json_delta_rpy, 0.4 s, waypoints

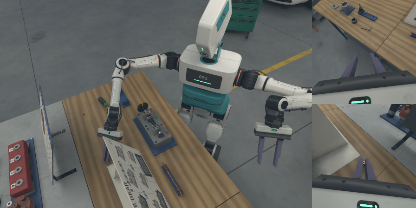R 712 -339 17, 70 12 -71, 16 -99 0, 10. L 485 399 192, 54 19 -82, 21 -97 -10, 50. Base. Camera 1046 186 1025, -59 -33 -73, -44 90 -5

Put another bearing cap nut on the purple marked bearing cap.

{"right": {"position": {"x": 0.0, "y": -0.1, "z": 7.9}, "grip": 0.01}}
